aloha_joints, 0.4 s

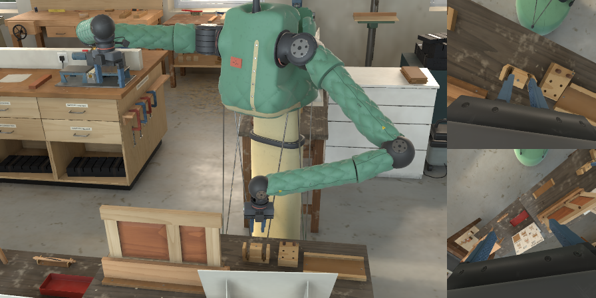R joints 96 61 -78 120 -79 103 -120, 640 -297 675, 0 0 -100, 0 100 0, 110. L joints 27 58 -62 118 60 -77 90, 511 272 134, -11 -13 -99, -59 81 -5, 30. Torso joints 925. Base. Camera 1813 1067 1231, -73 -53 -44, -57 82 -4
[0.473, 1.019, -1.083, 2.068, 1.041, -1.339, 1.563, 0.28, 1.683, 1.071, -1.363, 2.096, -1.372, 1.804, -2.088, 1.00, 0.925, 0.000, 0.000, 0.000]

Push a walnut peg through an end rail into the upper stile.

[0.378, 1.103, -1.056, 1.958, 1.383, -1.264, 1.353, 0.28, 1.682, 1.070, -1.364, 2.095, -1.372, 1.804, -2.088, 1.00, 0.925, 0.000, 0.000, 0.000]
